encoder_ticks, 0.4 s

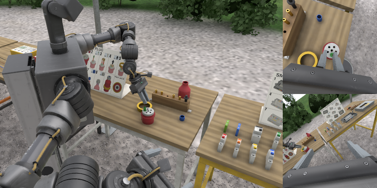R joints 109 129 -74 116 -63 38 -93, 278 -587 1196, 81 41 -41, 33 -91 -25, 110. L joints 95 18 -99 129 -68 -26 -29, 443 34 990, 32 -34 -88, -73 -69 0, 19. Torso joints 771. Base. Camera 67 -942 1684, 29 80 -53, 94 -34 0
3289,3515,1207,3365,1329,2486,995,110,3133,2252,919,3521,1279,1756,1721,19,771,0,0,2048

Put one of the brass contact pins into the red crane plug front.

3288,3515,1207,3364,1329,2487,993,110,3146,2354,935,3423,1285,1812,1642,23,771,0,0,2048
